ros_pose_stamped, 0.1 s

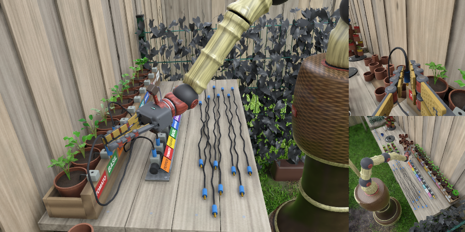R 781 436 200, 64 76 -13, 77 -64 1, 12. Base. Camera 524 1026 579, 13 -88 -45, -99 -11 -7
pose: {position: {x: 0.7811, y: 0.4363, z: 0.1997}, orientation: {x: -0.678, y: -0.320, z: -0.601, w: 0.275}}
gripper: {position: 0.0120}
base: {forward: 0.0000, left: 0.0000, turn_left: 0.000}

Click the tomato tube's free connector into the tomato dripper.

pose: {position: {x: 0.7998, y: 0.4447, z: 0.1738}, orientation: {x: -0.666, y: -0.304, z: -0.623, w: 0.275}}
gripper: {position: 0.0000}
